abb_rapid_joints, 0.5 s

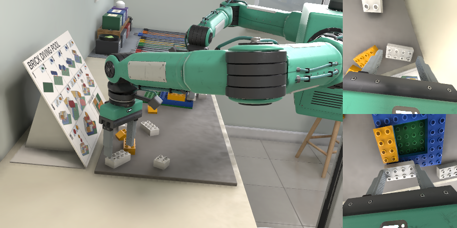R joints 90 35 -99 118 86 -82 74, 475 -101 66, 0 0 -100, 17 -99 0, 62. L joints 101 66 -113 102 -88 76 16, 556 418 58, 0 0 -100, 33 94 0, 73. Torso joints 587. Base. Camera 239 1287 523, 20 -91 -37, -96 -25 10
T_ROB_R: MoveAbsJ [90.3,35.1,-98.6,118.3,85.9,-82.5,73.9], vmax, fine, tool0;
T_ROB_R: g_MoveTo 62.5;
T_ROB_L: MoveAbsJ [101.4,66.2,-113.3,102.5,-88.2,76.3,15.6], vmax, fine, tool0;
T_ROB_L: g_MoveTo 73.5;
Set_torso [587.0];
Set_base [0.0,0.0,0.0];

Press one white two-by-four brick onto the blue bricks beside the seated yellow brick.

T_ROB_R: MoveAbsJ [90.3,35.4,-98.6,118.3,85.8,-82.4,73.6], vmax, fine, tool0;
T_ROB_R: g_MoveTo 52.7;
T_ROB_L: MoveAbsJ [101.4,66.0,-113.2,102.6,-88.2,76.3,15.8], vmax, fine, tool0;
Set_base [0.0,-0.1,0.0];
